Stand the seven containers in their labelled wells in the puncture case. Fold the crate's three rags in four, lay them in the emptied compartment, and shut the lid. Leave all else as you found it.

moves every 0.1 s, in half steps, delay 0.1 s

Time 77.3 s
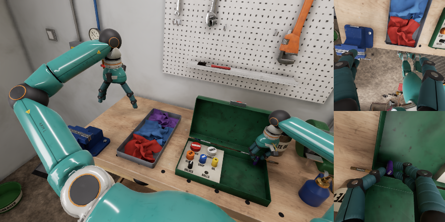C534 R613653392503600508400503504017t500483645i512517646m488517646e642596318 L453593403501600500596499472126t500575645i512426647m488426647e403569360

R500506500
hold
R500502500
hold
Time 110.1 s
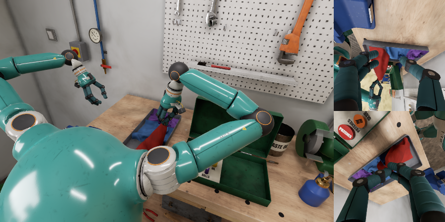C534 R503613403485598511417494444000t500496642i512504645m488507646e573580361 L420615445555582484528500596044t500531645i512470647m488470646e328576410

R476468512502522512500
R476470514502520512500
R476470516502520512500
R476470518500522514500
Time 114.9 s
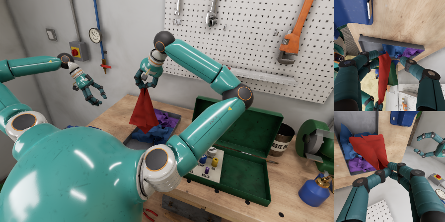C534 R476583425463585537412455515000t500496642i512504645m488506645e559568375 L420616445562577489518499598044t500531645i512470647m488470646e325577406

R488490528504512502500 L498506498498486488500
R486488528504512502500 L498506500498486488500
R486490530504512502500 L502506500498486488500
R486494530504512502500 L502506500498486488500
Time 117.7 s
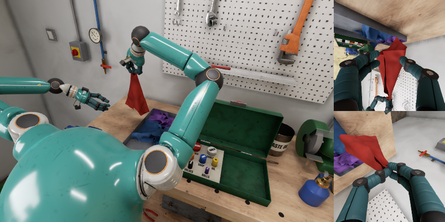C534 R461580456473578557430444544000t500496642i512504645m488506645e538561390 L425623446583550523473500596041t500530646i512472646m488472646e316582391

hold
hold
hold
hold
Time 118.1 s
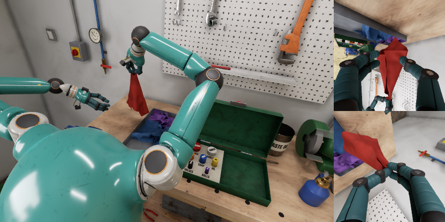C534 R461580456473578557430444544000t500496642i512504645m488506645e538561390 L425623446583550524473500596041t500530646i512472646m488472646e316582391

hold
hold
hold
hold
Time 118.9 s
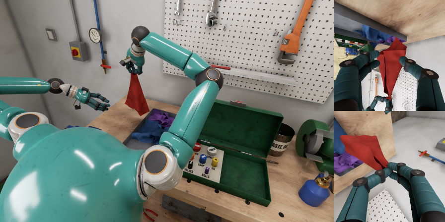C534 R461580456473578557430444544000t500496642i512504645m488506645e538561390 L425623446583550524473500596041t500530646i512472646m488472646e316582391

hold
hold
hold
hold
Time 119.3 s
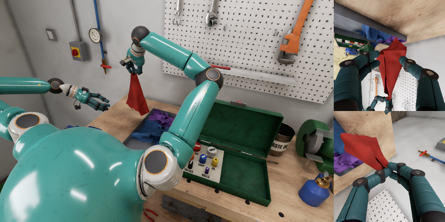C534 R461580456473578557430444544000t500496642i512504645m488506645e538561390 L425623446583550523473500596041t500530646i512472646m488472646e316582391

hold
hold
hold
hold
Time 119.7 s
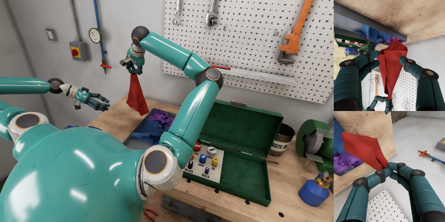C534 R461580456473578557430444544000t500496642i512504645m488506645e538561390 L425623446583550523473500596041t500530646i512472646m488472646e316582391

hold
hold
hold
hold
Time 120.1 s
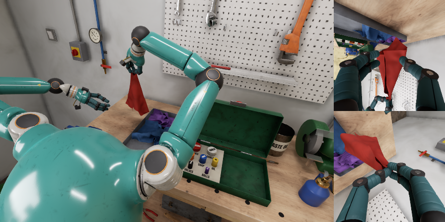C534 R461580456473578557430444544000t500496642i512504645m488506645e538561390 L425623446583550523473500596041t500530646i512472646m488472646e316582391

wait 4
R500498500500502502500
R500498500498504502500 L500500502502502500500
R500498500498506504500 L500500502502504498500t500499499i500501500
R502496500498508504500 L500500504502504498500
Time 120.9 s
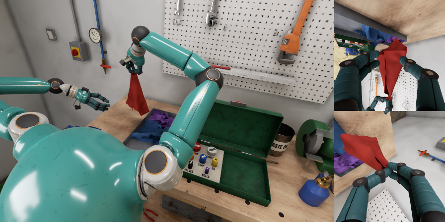C534 R461579456473578557431444545000t500496642i512504645m488506645e538561390 L425623446583550523474499596041t500530646i512472646m488472646e316582391

R504496500496508506500 L498500506504504498500t500499500
R502494500496510508500 L498500504506506498500
R502494502496512508500 L498500506506508496500
R502492502494514508500 L498500508504508496500
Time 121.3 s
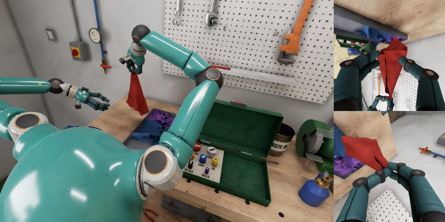C534 R461578456473578556437442551000t500496642i512504645m488506645e538561389 L425622447585548521477497597039t500529645i512472646m488472646e316582391

R504494500492516510500 L498500508506510496500
R504492500492518512500 L498500508508510496500
R504490502492520514500 L498500510508510496500t500499500
R504490502492522514500 L498500510508512496500i500501500m500501500
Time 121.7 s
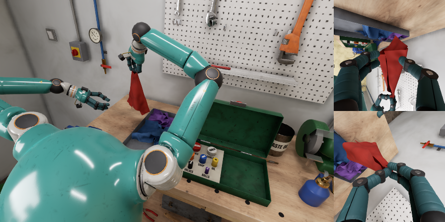C534 R462577456474579555448440561000t500496642i512504645m488506645e537560389 L425622448588544517484493599039t500529646i512472646m488472646e316583392

R506490500492522514500 L498500510508514494500
R506490500492522514500 L498500510508514494500
R506490502492522514500 L498498512508514494500t500499500
R504490502490524514500 L496500512510514494500m500501500
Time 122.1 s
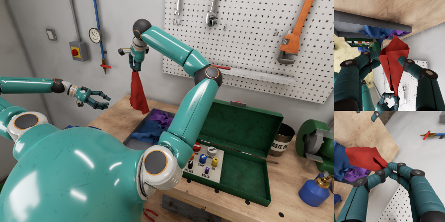C534 R463575456475580555466440572000t500496642i512504645m488506645e537559389 L425622450592539511494487599038t500528646i512473646m488473646e317583395

R504490502490524514500 L498500510510512494500m500499500
R504490502492522514500m500487494e498488492 L498500510508512494500i500501500m500501500
R506490500492522514500e498488492 L500500510508514496500
R506488500492522516500 L500498510508514496500
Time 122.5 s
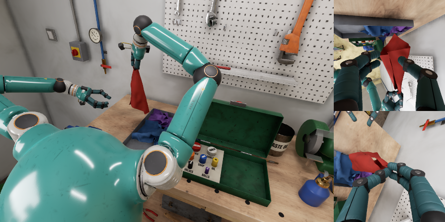C534 R464573457475581554486442580000t500496642i512504645m488505645e536557388 L424621452594534504503480598037t500527646i512473646m488473646e319583399

R506490502490522516500 L500498512508514494500m500499500
R504490502490522514500 L502498512510514494500i500501500m500501500
R502492502492522514500 L502500510510512494500i500499500m500499500
R504492502492522514500 L502500508508512494500t500496499i500502500m500502500
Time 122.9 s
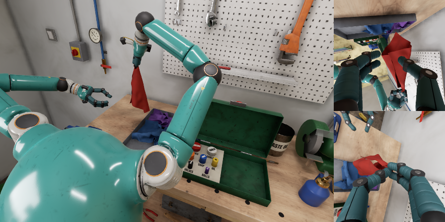C534 R465570457475582552507448585000t500496642i512504645m488505645e535556388 L424621455595530496513473596036t500527646i512474646m488473646e321583404

R506490502492524514500 L502500508508512494500t500499500i500501500e516494522
R504490502492524514500 L504500508510506490500t500496499i500503500m500503500
R502492500490524514500 L504498508512500488500t500501500i500499500m500499500
R502492500490522512500 L502500508512498488500i500500501m500500501
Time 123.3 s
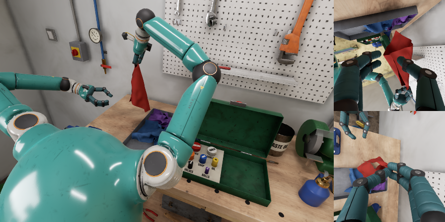C534 R466568457475582552527455585000t500496642i512504645m488504645e534555387 L425620456597524490518466592032t500525645i512475646m488475646e324582407

R504490502492522512500 L504498508512498488500
R504492502492524512500 L504500506512498488500m500501500
R504492502492524512500 L506500506512498486500i500501499
R502490502492524514500 L506500506510498486500t500499500i500501499
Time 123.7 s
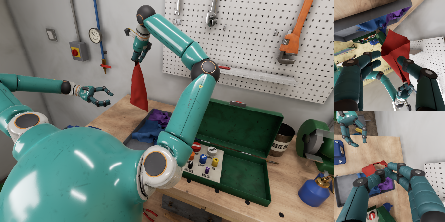C534 R467566458476583550544463582000t500496642i512505645m488504645e533554387 L426620458598517493514457589033t500526645i512475647m488475647e324583408

R502490502492524514500 L506502508512498488500
R502492502492524512500 L506500506512498488500
R504492500492524512500 L508500506512498486500t500501500
R504492500492524514500e496490494 L508500506512498486500t500497499i500503499m500503499
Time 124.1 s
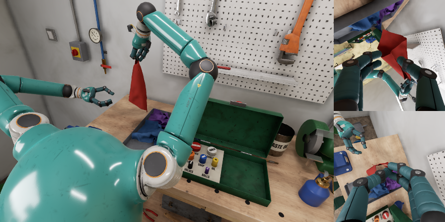C534 R467564458477584549563475573000t500496642i512505645m488504645e531552387 L427620460600506496507447585031t500525645i512476646m488476647e325585410

R502492502492522514500e494490494 L508500506512498488500t500501500i500499500m500501500
R502492502492522512500i500488494 L508500506510498488500t500495499i500503499m500504499
R502492502492524512500 L508500506510498486500t500490497i500507498m500508498
R504492502492524512500 L508498506512496488500t500485495i500512497m500511497
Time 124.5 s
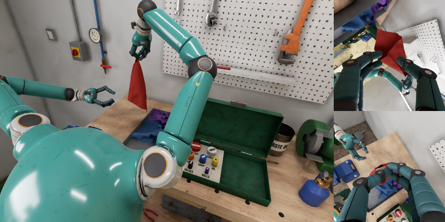C534 R468563458477585548577486562000t500496642i512505645m488504645e530551386 L429619461600496498499440580029t500524645i512477646m488478646e327587413

R504494502492522512500 L508500506510496490500t500503501i500497501m500498501
R502494502494518510500 L508500504510498490500t500508503i500494502m500494502
R502494502494516510500 L506500504508500490500
R502494502494516508500 L504500504508500490500
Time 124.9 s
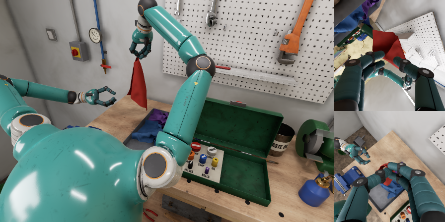C534 R469561458477585547587497548000t500496642i512505645m488503645e528550386 L431619463599488500492434574022t500519644i512480645m488481646e328589416

R502496500494514508500 L504500504508498492500
R500496500496512506500 L506500504506498494500
R502496500496510506500 L504500502504500494500e506502510
R502496500498508504500 L502500502504500496500i500500501e506500508
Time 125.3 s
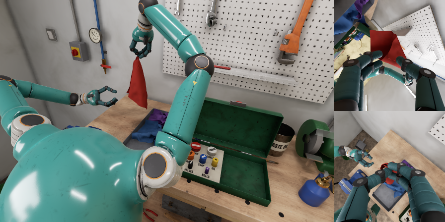C534 R469560459477586546592504539000t500496642i512505645m488503645e527549386 L432619464598482500487430570028t500523645i512478646m488478646e330591418

R502498502498506504500t500514493 L502500502504500496500e506500508
R500500502498504502500 L502502500i500501500
hold
R498498498500502500500m500488494
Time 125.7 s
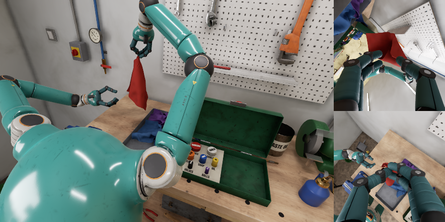C534 R469560459477586545594507534000t500497642i512505645m488504645e527549386 L432619464598478499485429569028t500523645i512477647m488478646e331592420

Rt500514492i500487494
R500500500
hold
hold
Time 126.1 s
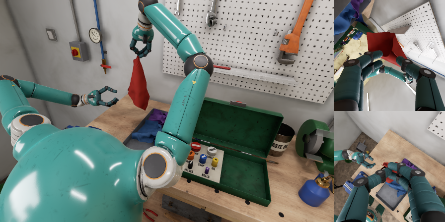C534 R469559459477586546594507533000t500497643i512505645m488504645e527549386 L432619464598479499485429569028t500523645i512478646m488478646e331592420

hold
hold
hold
hold
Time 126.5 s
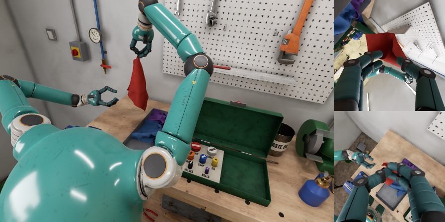C534 R469559459477586546594507533000t500497643i512505645m488504645e527549386 L432619464598479499485429569028t500523645i512478646m488478646e331592420

hold
hold
hold
hold
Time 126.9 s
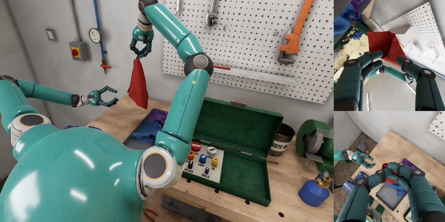C534 R469559459477586546594507533000t500497643i512505645m488504645e527549386 L432619464598479499485429569028t500523645i512478646m488478646e331592420

hold
hold
hold
hold
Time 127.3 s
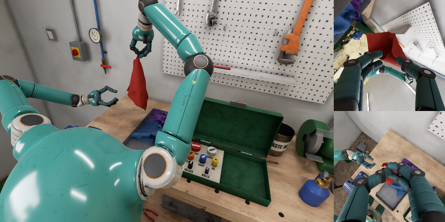C534 R469559459477586546594507533000t500497643i512505645m488504645e527549386 L432619464598479499485429569028t500523645i512478646m488478646e331592420

hold
hold
hold
hold
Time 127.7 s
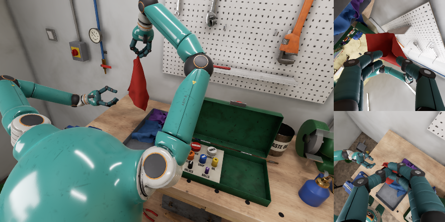C534 R469559459477586546594507533000t500497643i512505645m488504645e527549386 L432619464598479499485429569028t500523645i512478646m488478646e331592420

hold
hold
hold
hold
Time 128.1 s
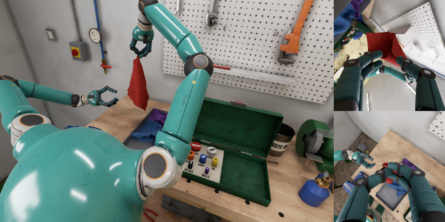C534 R469559459477586546594507533000t500497643i512505645m488504645e527549386 L432619464598479499485429569028t500523645i512478646m488478646e331592420

hold
hold
hold
hold
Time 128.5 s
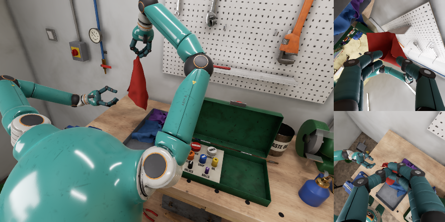C534 R469559459477586546594507533000t500497643i512505645m488504645e527549386 L432619464598479499485429569028t500523645i512478646m488478646e331592420

hold
hold
hold
hold
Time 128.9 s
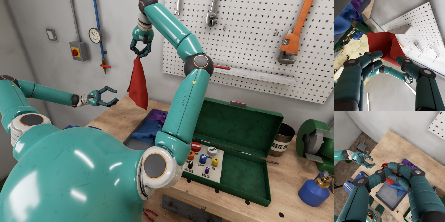C534 R469559459477586546594507533000t500497643i512505645m488504645e527549386 L432619464598479499485429569028t500523645i512478646m488478646e331592420

hold
hold
hold
hold
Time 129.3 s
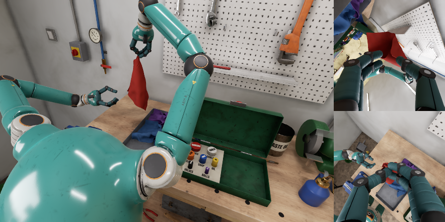C534 R469559459477586546594507533000t500497643i512505645m488504645e527549386 L432619464598479499485429569028t500523645i512478646m488478646e331592420

hold
hold
hold
hold
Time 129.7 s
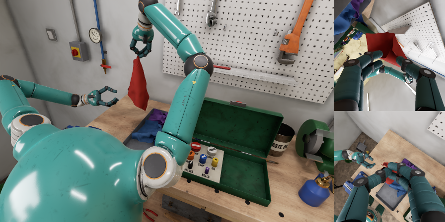C534 R469559459477586546594507533000t500497643i512505645m488504645e527549386 L432619464598479499485429569028t500523645i512478646m488478646e331592420

hold
hold
hold
hold
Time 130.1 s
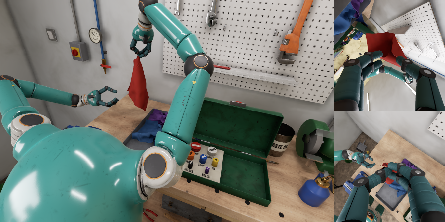C534 R469559459477586546594507533000t500497643i512505645m488504645e527549386 L432619464598479499485429569028t500523645i512478646m488478646e331592420

hold
hold
hold
hold
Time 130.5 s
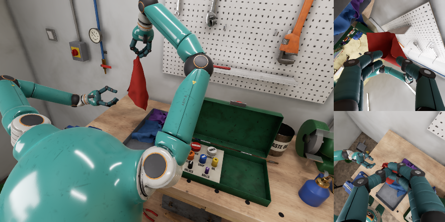C534 R469559459477586546594507533000t500497643i512505645m488504645e527549386 L432619464598479499485429569028t500523645i512478646m488478646e331592420

hold
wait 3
L502500500
L504498500498500500500
L504496498496500498500
